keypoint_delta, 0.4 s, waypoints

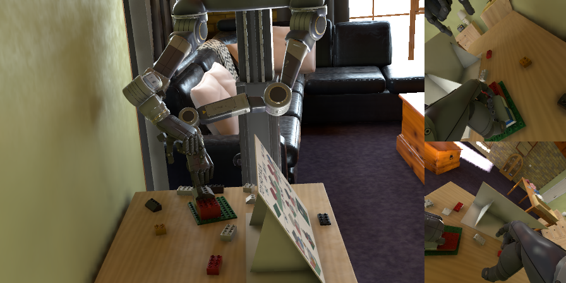R -116 542 1446, 0 100 0, 97 0 -23, 52, tips 15 1 124, 15 93 125, 6 44 74, -10 40 66, -21 39 59. L -103 711 1607, 0 100 -1, -24 1 97, 37, tips 14 -12 124, 14 -84 125, 6 -45 63, -10 -43 56, -22 -42 51. Base. Camera 777, -2 32 95, 100 8 0

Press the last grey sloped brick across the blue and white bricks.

R500500499496501502504501500t500499500i500501500m500500500r500500500l500500500 L501519499505499487498500516t504465492i504536492m500500500r500501501l501500500 B500500500
